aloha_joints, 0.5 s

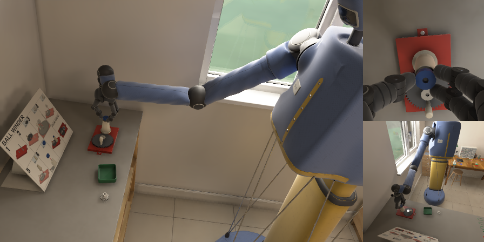R joints 42 16 -20 62 71 -116 129, 922 -404 129, 0 0 -100, -97 22 0, 22, tips 0 -22 176, 15 23 178, -15 20 178. Torso joints 885. Base. Camera 724 1002 1237, -11 -78 -61, -99 3 14
[0.725, 0.279, -0.341, 1.080, 1.236, -2.027, 2.254, 0.14, 0.000, -0.022, 0.176, 0.015, 0.023, 0.178, -0.015, 0.020, 0.178, 0.885, 0.000, 0.000, 0.000]

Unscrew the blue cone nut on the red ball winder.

[0.695, 0.252, -0.253, 1.123, 1.071, -1.979, 2.095, 0.02, 0.000, -0.012, 0.172, 0.015, 0.015, 0.175, -0.015, 0.012, 0.175, 0.885, 0.000, 0.000, 0.000]
